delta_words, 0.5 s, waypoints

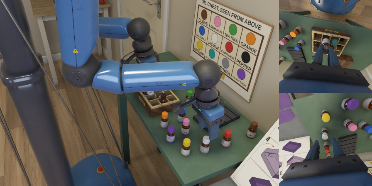R 210 557 561, 19 98 8, -38 0 93, 42. L 37 533 805, 19 98 8, -38 0 93, 20. Base. Camera 657, -1 59 81, 100 1 0

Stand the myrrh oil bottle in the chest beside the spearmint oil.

R left 2 down 15 near 1 tipaway 0 L down 18 near 1 tipaway 0 close 20 B499500500
